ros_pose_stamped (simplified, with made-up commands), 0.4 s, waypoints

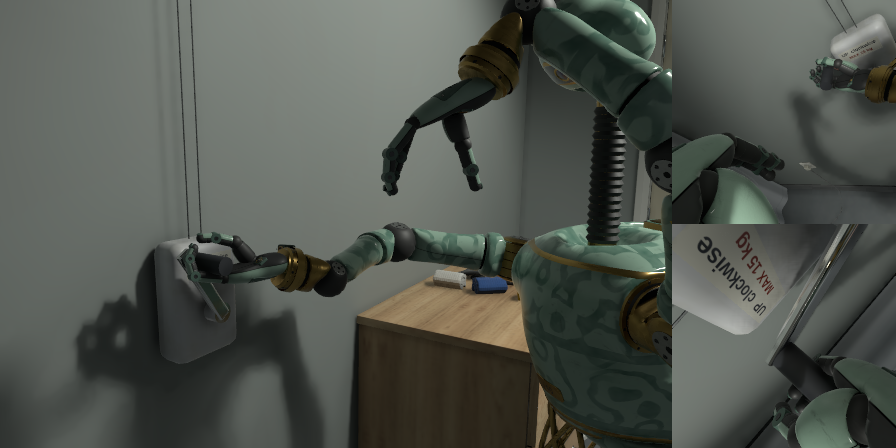R 638 -35 1261, 54 13 83, 74 38 -55, 6, tips 19 54 94, 19 72 87, 3 73 94. L 385 125 1328, 0 0 -100, -100 0 0, 81, tips 13 10 103, 18 -89 104, 3 -89 105. Camera 596 644 1367, -19 -97 -15, -98 19 0
right_pose: {position: {x: 0.6378, y: -0.0351, z: 1.2606}, orientation: {x: -0.210, y: 0.204, z: -0.514, w: 0.806}}
right_gripper: {position: 0.0061}
right_thumb: {thumb_x: 0.0193, thumb_y: 0.0537, thumb_z: 0.0937}
right_index: {index_x: 0.0192, index_y: 0.0717, index_z: 0.0873}
right_middle: {middle_x: 0.0034, middle_y: 0.0731, middle_z: 0.0938}
left_pose: {position: {x: 0.3852, y: 0.1245, z: 1.3276}, orientation: {x: 0.708, y: -0.706, z: -0.002, w: 0.000}}
left_gripper: {position: 0.0806}
left_thumb: {thumb_x: 0.0127, thumb_y: 0.0103, thumb_z: 0.1033}
left_index: {index_x: 0.0178, index_y: -0.0890, index_z: 0.1043}
left_middle: {middle_x: 0.0035, middle_y: -0.0895, middle_z: 0.1053}

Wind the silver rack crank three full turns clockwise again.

right_pose: {position: {x: 0.6285, y: -0.0477, z: 1.2713}, orientation: {x: -0.188, y: 0.201, z: -0.524, w: 0.806}}
right_gripper: {position: 0.0029}
right_thumb: {thumb_x: 0.0192, thumb_y: 0.0536, thumb_z: 0.0937}
right_index: {index_x: 0.0189, index_y: 0.0678, index_z: 0.0879}
right_middle: {middle_x: 0.0040, middle_y: 0.0704, middle_z: 0.0935}
left_pose: {position: {x: 0.3827, y: 0.1234, z: 1.3284}, orientation: {x: 0.708, y: -0.706, z: -0.001, w: 0.000}}
